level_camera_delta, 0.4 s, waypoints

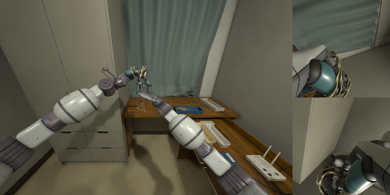R -27 125 628, -16 -96 24, -97 19 13, 0, tips 22 47 152, 24 71 154, 9 55 84. L -11 76 637, 94 -31 -9, -10 0 -100, 0, tips 22 -46 154, 29 -65 155, 6 -57 153. Base. Head 0 23. Camera 771, 0 39 92, 100 0 0

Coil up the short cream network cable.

R501502499500500500509t500490502i499509501m500499508 L500500500500500500500t503476492i500518493m501503499
